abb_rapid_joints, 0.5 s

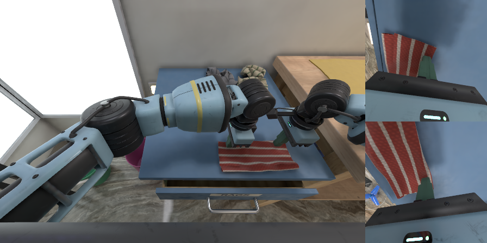R joints 102 66 -80 115 -100 87 -41, 454 -334 136, 1 1 -100, 100 -1 1, 0. L joints 107 -15 -85 67 75 -93 -8, 449 -163 137, -1 0 -100, 100 1 -1, 0. Torso joints 356. Base. Head 0 52. Camera 206 0 571, 62 0 -79, 0 -100 0
T_ROB_R: MoveAbsJ [102.3,66.4,-79.6,115.3,-99.5,86.6,-41.2], vmax, fine, tool0;
T_ROB_R: g_MoveTo 0.0;
T_ROB_L: MoveAbsJ [106.8,-15.2,-84.6,67.4,74.7,-93.2,-8.1], vmax, fine, tool0;
T_ROB_L: g_MoveTo 0.0;
Set_torso [356.5];
Set_base [0.0,0.0,0.0];
Set_head [0.0,51.9];

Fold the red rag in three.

T_ROB_R: MoveAbsJ [102.3,67.1,-79.5,115.1,-99.3,86.7,-42.1], vmax, fine, tool0;
T_ROB_L: MoveAbsJ [106.9,-16.2,-84.5,66.0,74.6,-93.0,-8.6], vmax, fine, tool0;
